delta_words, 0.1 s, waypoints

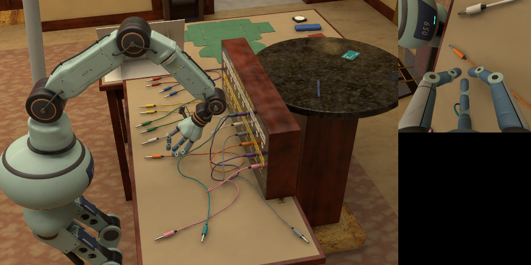R -138 1037 1346, -63 78 -2, 78 63 1, 15, tips 0 -16 147, 13 8 147, -14 8 147. Base. Camera 1085, -2 58 81, 100 4 0

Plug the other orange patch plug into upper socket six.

R left 3 down 8 away 1 tipaway 0 open 1t500500499i500500500m500500500
